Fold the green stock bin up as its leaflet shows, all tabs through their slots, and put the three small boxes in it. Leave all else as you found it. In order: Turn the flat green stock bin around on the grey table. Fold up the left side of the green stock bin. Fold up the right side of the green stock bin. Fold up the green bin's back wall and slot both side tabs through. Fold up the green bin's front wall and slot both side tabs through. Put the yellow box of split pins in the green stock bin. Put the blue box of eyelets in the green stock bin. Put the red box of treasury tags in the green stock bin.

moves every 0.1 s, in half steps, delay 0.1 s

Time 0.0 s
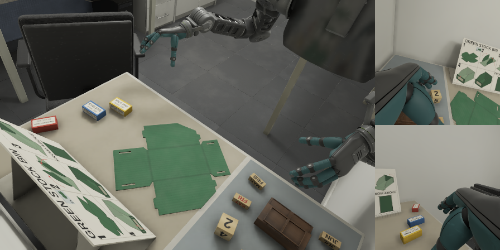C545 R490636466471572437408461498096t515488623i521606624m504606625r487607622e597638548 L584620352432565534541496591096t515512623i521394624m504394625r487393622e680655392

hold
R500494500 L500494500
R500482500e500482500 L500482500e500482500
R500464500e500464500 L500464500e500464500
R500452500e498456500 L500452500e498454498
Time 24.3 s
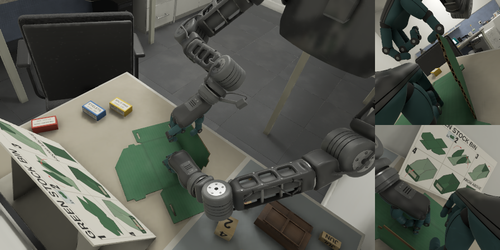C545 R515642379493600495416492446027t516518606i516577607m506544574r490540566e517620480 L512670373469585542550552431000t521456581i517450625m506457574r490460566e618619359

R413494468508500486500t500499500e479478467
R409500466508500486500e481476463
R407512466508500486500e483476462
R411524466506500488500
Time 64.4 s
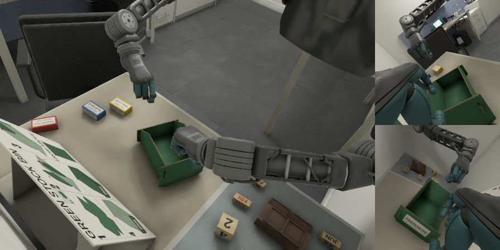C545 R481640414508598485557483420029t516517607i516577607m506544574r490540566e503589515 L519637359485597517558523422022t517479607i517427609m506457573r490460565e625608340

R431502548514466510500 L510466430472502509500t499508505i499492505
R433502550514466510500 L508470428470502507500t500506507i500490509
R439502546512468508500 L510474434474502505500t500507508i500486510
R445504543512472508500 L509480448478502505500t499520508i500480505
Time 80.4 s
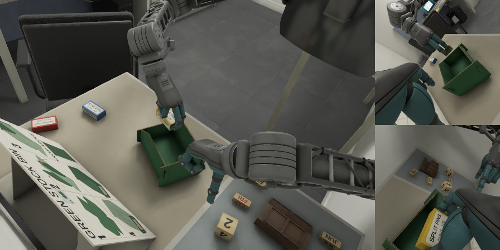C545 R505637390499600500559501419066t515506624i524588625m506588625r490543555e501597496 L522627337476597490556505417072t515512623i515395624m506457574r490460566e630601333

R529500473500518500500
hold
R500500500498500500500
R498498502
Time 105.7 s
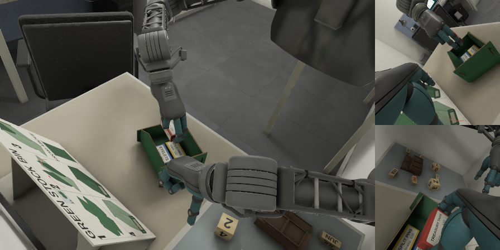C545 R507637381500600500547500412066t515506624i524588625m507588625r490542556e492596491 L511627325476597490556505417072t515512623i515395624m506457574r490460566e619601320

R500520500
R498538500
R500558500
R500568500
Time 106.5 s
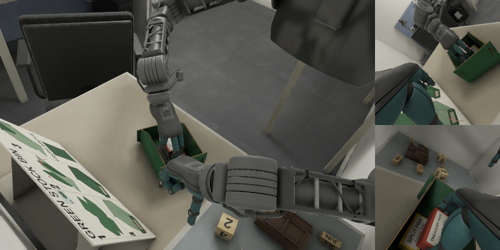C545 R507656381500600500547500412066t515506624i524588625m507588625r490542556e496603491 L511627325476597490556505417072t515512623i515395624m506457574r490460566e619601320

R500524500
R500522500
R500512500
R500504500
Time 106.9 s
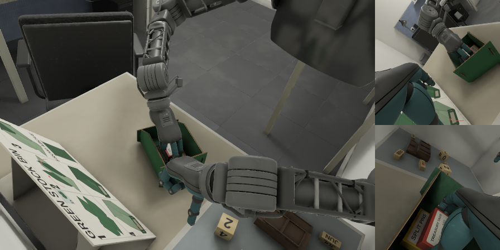C545 R507661381500600500547500412066t515506624i524588625m507588625r490542556e497604491 L512627325476597490556505417072t515512623i515395624m506457574r490460566e619601320

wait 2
R500502500
R500504500t500513500i500494500m499493499r500501500
Rt500504500i500498500m500498500r500501500
Rt500499500i500501500m500501500r500499500
Rt500497500i500503500m500503500r500499500
Rt500496500i500505500m500505500
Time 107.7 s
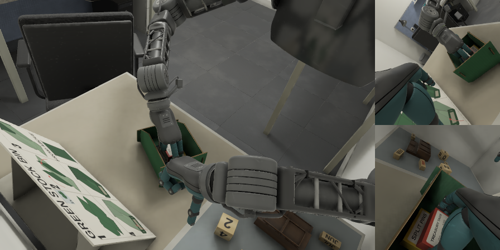C545 R507661381500600500547500412071t515504624i524590625m506590625r490542556e497604491 L511627324476597490556505417072t515512623i515395624m506457574r490460566e619601320

Rt500491500i500509500m500509500r500499504
Rt500494500i500506500m500506500r500498506
Rr500498506
R500494500r500500506
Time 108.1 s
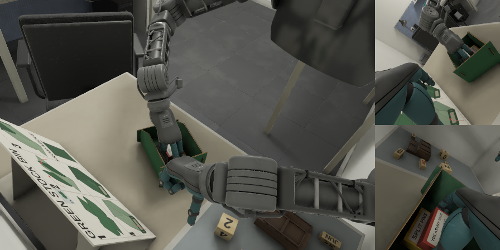C545 R507661381500600500547500412086t515496624i524597625m506597625r490540562e497604491 L511627325476597490556505417072t515512623i515395624m506457574r490460566e619601320

R500470500r500500504
R498440500
R498416500r500500501
R496404504t500499500i500501500m500501500
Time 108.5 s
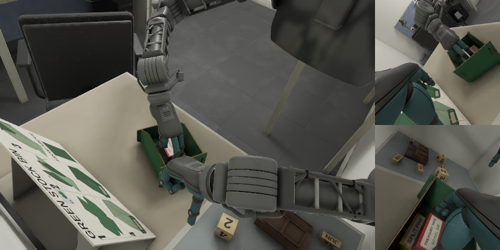C545 R507650381500600500547500412085t515496624i524597625m506597625r490540566e495601491 L511627325476597490556505417072t515512623i515395624m506457574r490460566e619601320

R483410522498500504500
R467426543496500508500t500497500i500503500m500503500
R452450567494500510500m500503500
R444468579492500512500t500496500i500504500m500504500
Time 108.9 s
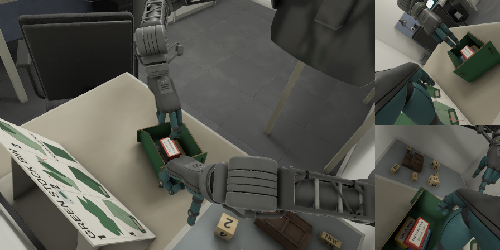C545 R500634390495600496547499412091t515494624i524600625m506600625r490540566e493590501 L511627324476597490556505417072t515512623i515395624m506457574r490460566e619601320

R440476580492500514500m500503500
R440478580492500514500t500497499i500503499m500504500
R440478580492500514500
R442478578492500514500t500497499i500503499m500503500
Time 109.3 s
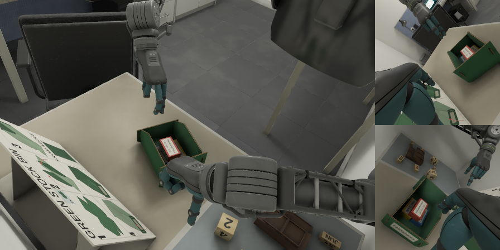C545 R487629407484598490547498412096t515490623i524601626m507604625r490540566e497568519 L511627324476597490556505417072t515512623i515395624m506457574r490460566e619601320

R448480569494500512500
R459486553496500508500e527426529
R477492529498500504500
R492496510
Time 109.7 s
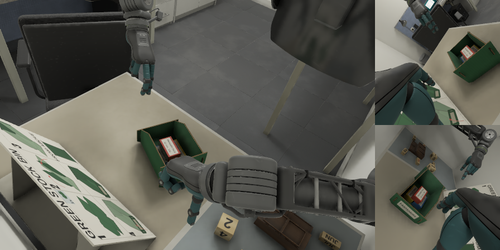C545 R478625418478597486547498412096t515488623i524606624m507606625r490540566e503551525 L511627325476597490556505417072t515512623i515395624m506457574r490460566e619601320

hold
hold
hold
hold
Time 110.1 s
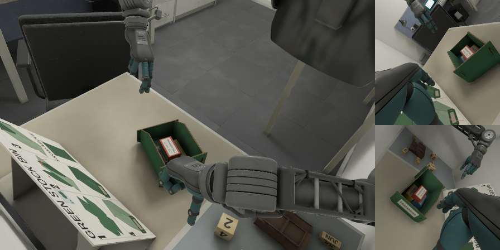C545 R478625418478597486547498412096t515488623i524606624m507606625r490540566e503551525 L511627325476597490556505417072t515512623i515395624m506457574r490460566e619601320

hold
hold
hold
hold
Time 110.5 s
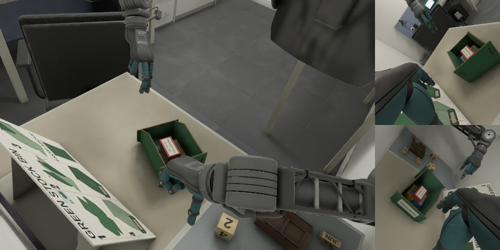C545 R478625418478597486547498412096t515488623i524606624m507606625r490540566e503551525 L511627325476597490556505417072t515512623i515395624m506457574r490460566e619601320

done
